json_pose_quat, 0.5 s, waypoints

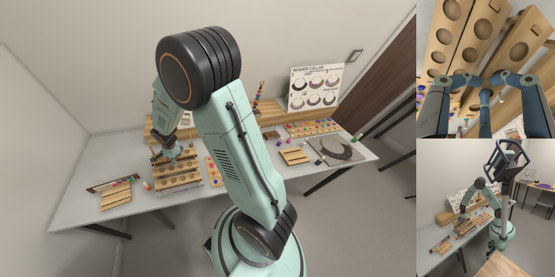R 449 8 937, 17 -8 -98, 86 -47 19, 17, tips 0 -15 132, 16 7 133, -15 7 133. Base. Head -43 49. Camera 27 157 1557, 48 -45 -75, -68 -73 0
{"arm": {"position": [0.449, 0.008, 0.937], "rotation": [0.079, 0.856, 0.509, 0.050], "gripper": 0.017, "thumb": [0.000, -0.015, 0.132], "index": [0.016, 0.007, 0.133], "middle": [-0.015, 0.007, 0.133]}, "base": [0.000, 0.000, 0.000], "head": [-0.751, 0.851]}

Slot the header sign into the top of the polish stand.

{"arm": {"position": [0.449, 0.008, 0.936], "gripper": 0.030, "thumb": [0.000, -0.022, 0.133], "index": [0.020, 0.011, 0.133], "middle": [-0.020, 0.011, 0.133]}, "head": [-0.749, 0.851]}
